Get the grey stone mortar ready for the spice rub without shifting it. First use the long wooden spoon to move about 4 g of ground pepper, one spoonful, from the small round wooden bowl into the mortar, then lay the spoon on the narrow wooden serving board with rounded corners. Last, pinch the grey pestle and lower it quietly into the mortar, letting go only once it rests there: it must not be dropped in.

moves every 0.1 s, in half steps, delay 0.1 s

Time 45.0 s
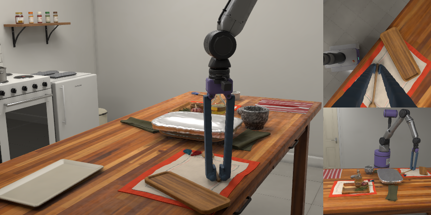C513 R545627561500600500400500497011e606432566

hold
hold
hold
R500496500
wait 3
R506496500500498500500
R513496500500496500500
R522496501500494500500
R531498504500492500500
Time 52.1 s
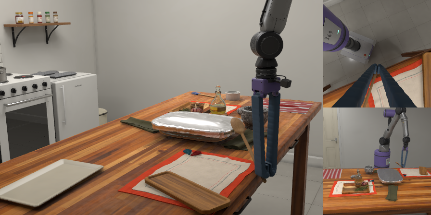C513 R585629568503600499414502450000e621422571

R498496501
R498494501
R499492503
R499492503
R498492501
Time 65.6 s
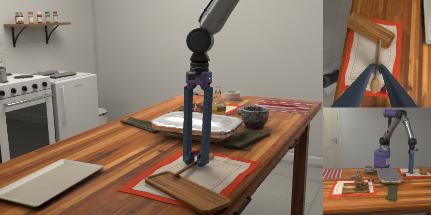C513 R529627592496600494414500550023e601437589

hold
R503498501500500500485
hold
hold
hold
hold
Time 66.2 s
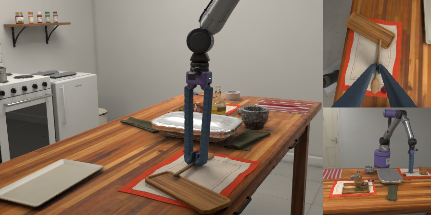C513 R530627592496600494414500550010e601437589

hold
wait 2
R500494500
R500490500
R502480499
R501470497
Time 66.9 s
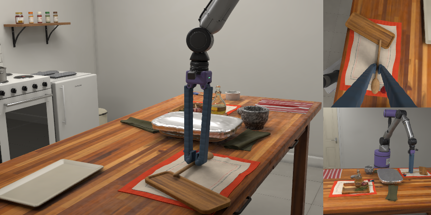C513 R529626592496600494414500550009e602436589

R500460494
R497458492
R500468494
R501480497
R499488498
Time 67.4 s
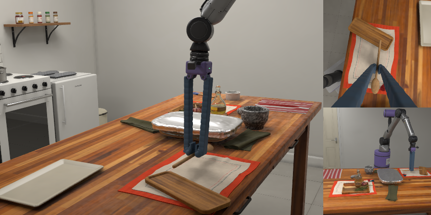C513 R529617591496600494414499551009e607432587

hold
hold
hold
R501496491499494498500
R497496480501488497500
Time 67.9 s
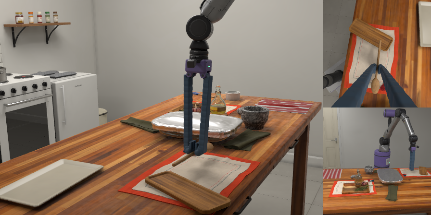C513 R529616590496600494413500550009e607432587

R493498464502478499500
R490498450500470500500
R490496444500464500500
R489498440499462498500
R488498438499464498500
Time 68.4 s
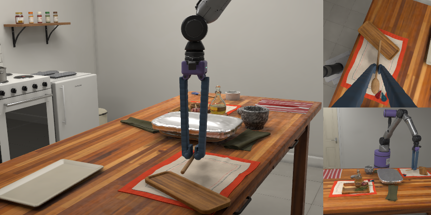C513 R526616578499600494403501525009e604434581

R489496440499464498500
R489494440499462498500
R489496440499462498500
R487498441500462500500
R489498440498464501500
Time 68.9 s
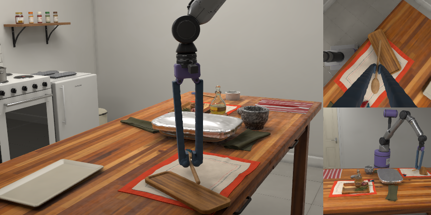C513 R522616561504600496401503489009e600438571

R491496440497464499500
R489496440497462499500
R488498438499462498500
R489498442499464498500
R490506450500470500500
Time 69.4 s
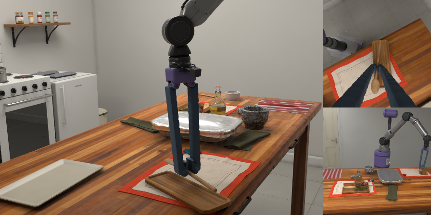C513 R519616544507600498411505455009e596442560

R494514460498476501500
R497520475498486501500
R501528491498494501500
R499526498
R500516500
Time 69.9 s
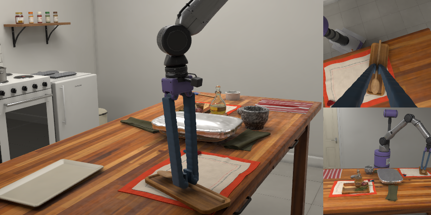C513 R517623537508600500419506441009e592448554

R503508501
R503504501
hold
hold
R503502501500500500521
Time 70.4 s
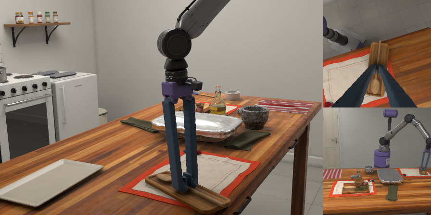C513 R517624537507600499419505441009e591449554

R503500501
hold
hold
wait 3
R503496501
R503492501
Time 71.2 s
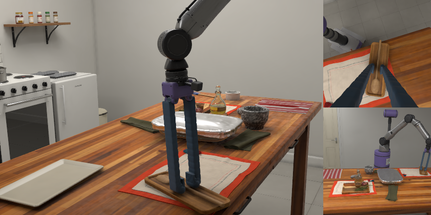C513 R517625537507600499419505441030e591449554

R502486499
R503468501
R504446505502498499500
R509426518505492502503
R517416534508484505500
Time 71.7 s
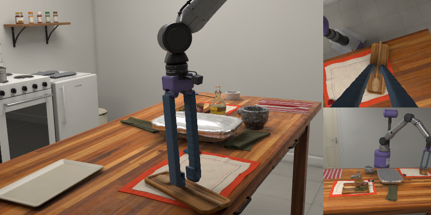C513 R517618537507600500420505441030e594446554

R530414557513476506507
R535418579519468506500
R541430594525462504504
R545442601530458500500
R547454606533456496504
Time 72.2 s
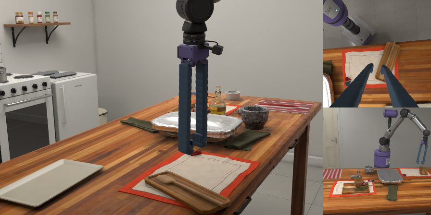C513 R525597554499599513437509423041e612429558

R549466610534454494500
R548476612534454489503
R550482614535454485500
R548488612534454483500
R548492612534456481500
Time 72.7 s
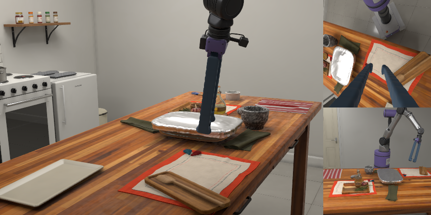C513 R538589584493592538476535410048e626420561

R550494614533456479500
R550498614532456476500
R551498616529458474503
R549498616527460475500
R550498614526462473500
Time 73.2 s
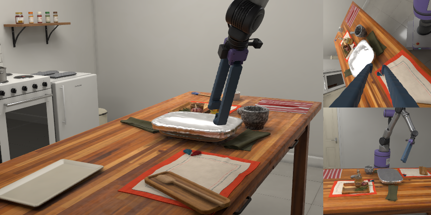C513 R552588616489582557523558421051e630417566

R552498613524464472500
R550498614522466473500
R551498616520468473500
R550498614520470473500
R550498614518470472500
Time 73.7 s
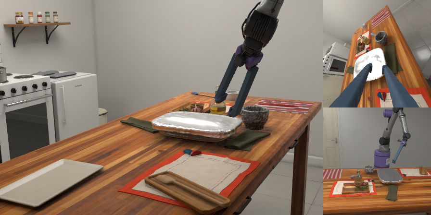C513 R566588647486573567561559447051e632415576

R550498614516474473500
R550498614513476476500
R550500614513478476500
R553500615513478476500
R550502612511478479500
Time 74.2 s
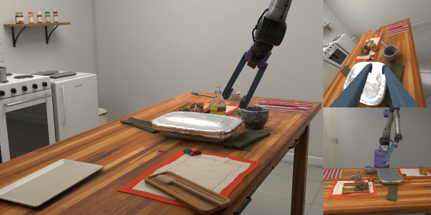C513 R580588678486569571584546472051e635415592

R549504610510480479500
R548508608510482479500
R546512607510482479500
R547518606510482479500
R548526608507482478500
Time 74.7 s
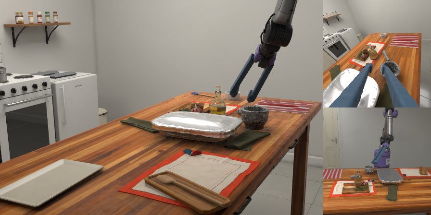C513 R593591708485568572596529493051e640417611

R547536606505482479500
R544548603505482479500
R543560595503482480500
R537570584501484480500
R532568569501486485500
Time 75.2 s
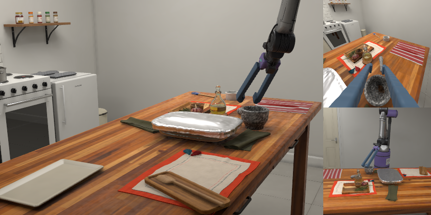C513 R605602736486569571599509511051e642426636

R522550547500490489500
R514530527
R505512509501498497500
R501504502
hold
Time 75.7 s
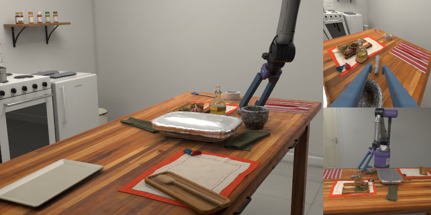C513 R611614747486571569598501519051e642435651

hold
R499506509500500500497
R496514518500500500495
R493528532
R494536541
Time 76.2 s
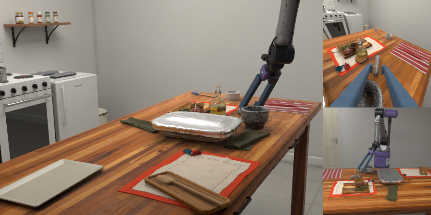C513 R610616749486571569598500519046e641437653

R493536539
R494532530501498502500
R494524519
R500518511500500500497
R500510506
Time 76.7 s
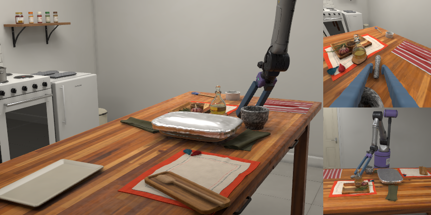C513 R608626758486571569598500520046e638446662

R499508504
hold
hold
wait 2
R500508506501498502492
R500506506501498502490
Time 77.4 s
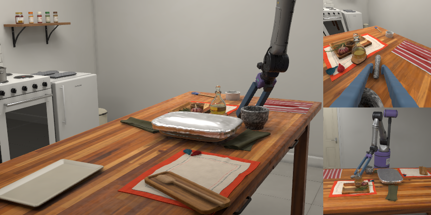C513 R608626758486571569598500519044e638446663

R501506508500500500490
R496506506501500502466
hold
hold
hold
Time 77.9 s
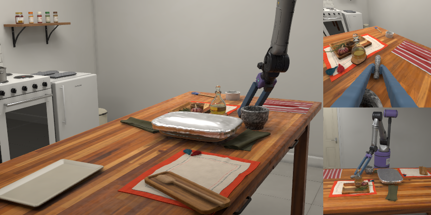C513 R609626759486571569598500520026e638446663

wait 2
R499502503
R499496503
R499482503
R501464502502500499500
R502446495503502497500
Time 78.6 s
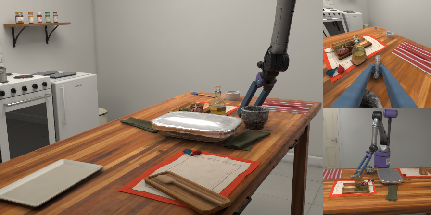C513 R608625759486571569598501520025e639446662

R498434490505504496500
R496430482506506493500
R496426478507508491500
R498428471509510488500
R499434462508512486500
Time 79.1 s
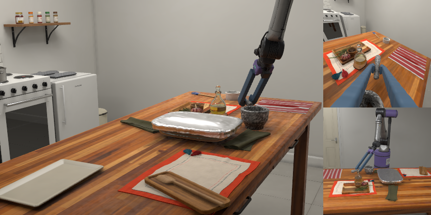C513 R608607755494569573599494515025e639434649

R500442460508516486500
R500446460504518488500
R499450458500520489500
R501454457497520491500
R503458456493522494500
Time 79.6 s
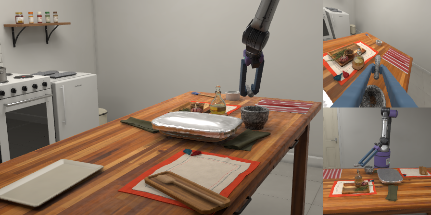C513 R608592744513566574598483498025e634428632

R501462457491524499500
R501464455486524503500
R500468453482524504500
R501474455480526509500
R499476456479526512500
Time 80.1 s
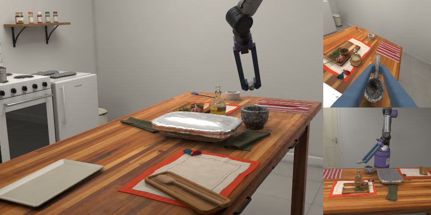C513 R608583731528576559596482478025e635423623

R498478460478522515500
R497480463476520515500
R498482465475520518500
R496486465475520520500
R496488467475518520500
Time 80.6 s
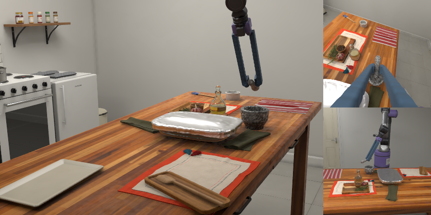C513 R606579720525591534592489462025e643420624

R497488469475516520500
R498492471476516522500
R498494471476516522500
R496496472476514522500
R495496476478512521500
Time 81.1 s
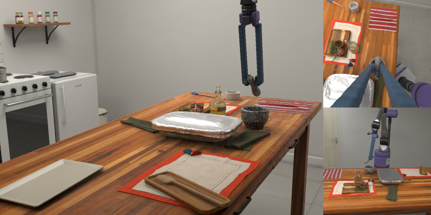C513 R605577712509599508586497450025e652418628

R497496480481510518500
R496496484484508514500
R497496491491506510500
R498496494496504506500
R501496496499502503500
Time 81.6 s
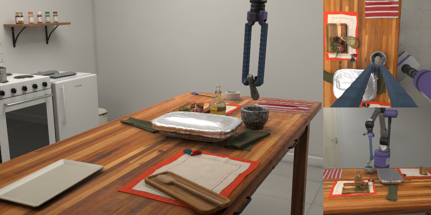C513 R604577707495600494582501443025e659418634

hold
hold
hold
R502504499
R502514499
R502528499499502498500
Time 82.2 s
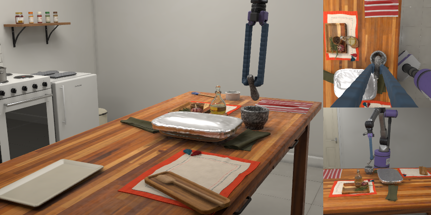C513 R604578707494600493582501443025e659418634

R503540501
R501548502
R502548499502500499500
R503550497503502497500
R501548497
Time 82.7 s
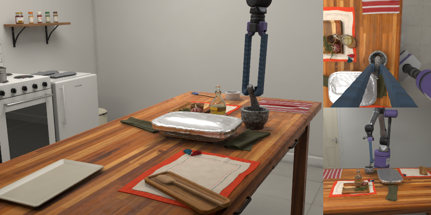C513 R604590707495600493582500442025e656422639

R499544498
R502534499504500499500
R502522499
R499512498505500496500
R499508498
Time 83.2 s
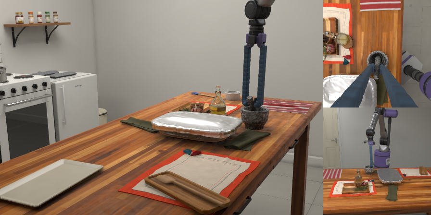C513 R604602706497600495581500441025e652425643

R499506498505500496500
R499506498505500496500
R499504496505500496500
R499504498506500498500
R501504497504500499500
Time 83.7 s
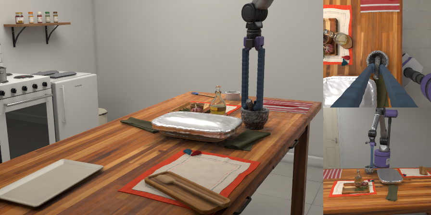C513 R604605706501600500581499441025e649426641

R502504499
hold
hold
hold
hold
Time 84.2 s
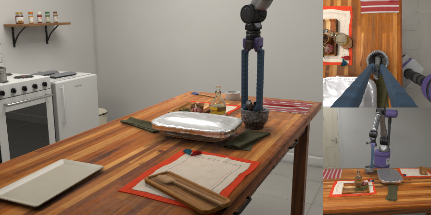C513 R604606706502600502581499441025e648426640

hold
hold
hold
hold
hold
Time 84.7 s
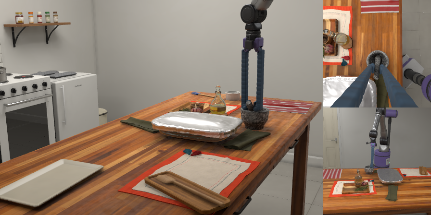C513 R604606706502600502581499441025e648425640

hold
hold
hold
hold
hold
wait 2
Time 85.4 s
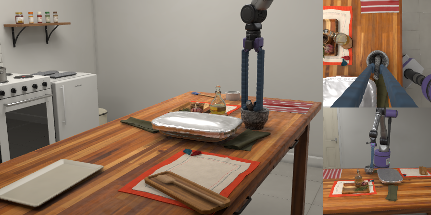C513 R604606706502600502581499441025e648425640

hold
hold
hold
hold
hold
hold
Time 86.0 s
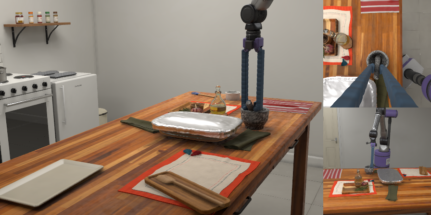C513 R604606706502600502581499441025e648425640

hold
hold
hold
hold
hold
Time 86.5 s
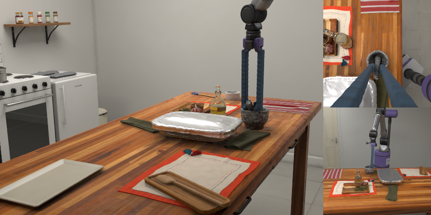C513 R604606706502600502581499441025e648425640

hold
hold
hold
hold
hold
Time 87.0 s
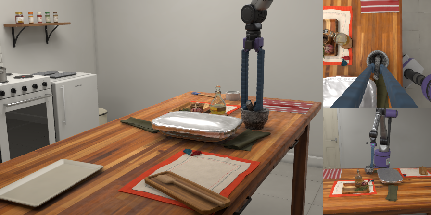C513 R604606706502600502581499441025e648425640

hold
hold
hold
hold
hold
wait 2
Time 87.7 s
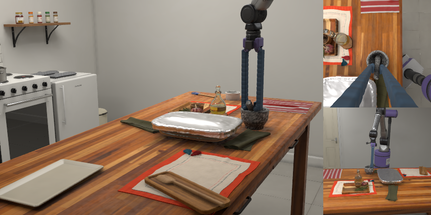C513 R604606706502600502581499441025e648425640

hold
hold
hold
hold
hold
hold
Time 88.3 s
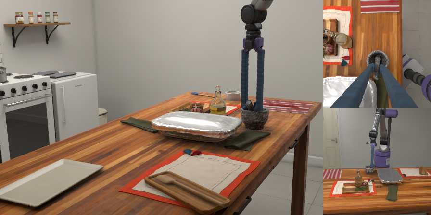C513 R604606706502600502581499441025e648425640

hold
hold
hold
hold
hold
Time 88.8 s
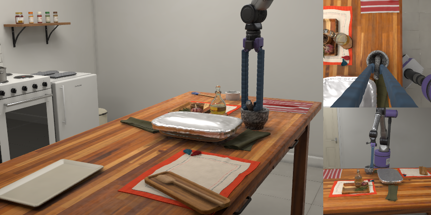C513 R604606706502600502581499441025e648425640

hold
R502502499500500500511
hold
hold
hold
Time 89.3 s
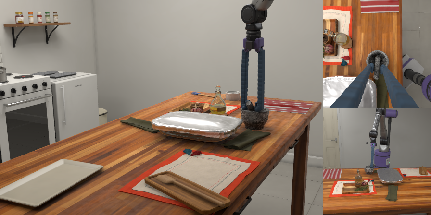C513 R604606706502600502581500441037e648425640

R501500502500500500508
hold
hold
R500492500
R500480500
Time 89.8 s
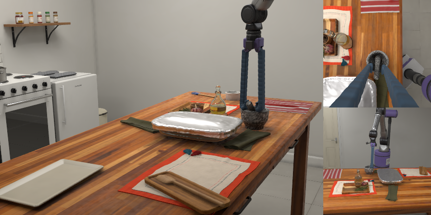C513 R604606706502600502581500442045e648425640

R500460500
R500442500
R500430500
R501424497497500499512
R499414498
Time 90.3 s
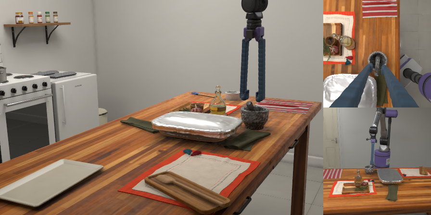C513 R604592706502600502581500442045e652421635

R500404500498500501517
R500396500500500500500
R502394499499500498511
R499398498
R497406499
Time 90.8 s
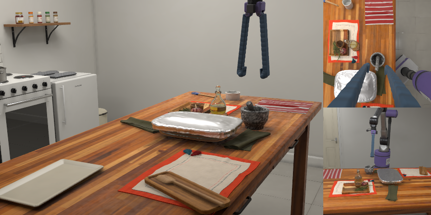C513 R603565706501600502581500441080e659414625

R500430500
R500456500
R500478500
hold
hold
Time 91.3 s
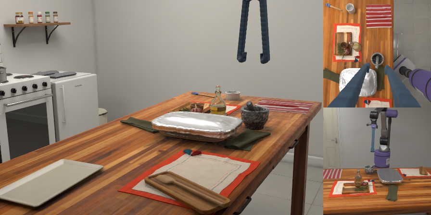C513 R603551705502600502581500441080e662412620

R501500502
hold
hold
hold
hold
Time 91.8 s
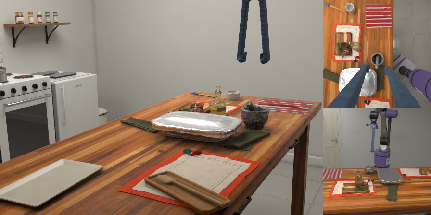C513 R603551706502600501581499441080e662412621

hold
hold
hold
hold
hold
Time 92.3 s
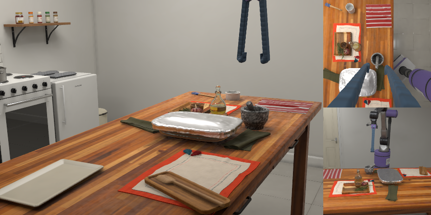C513 R603551706502600501581499441080e662412621

done
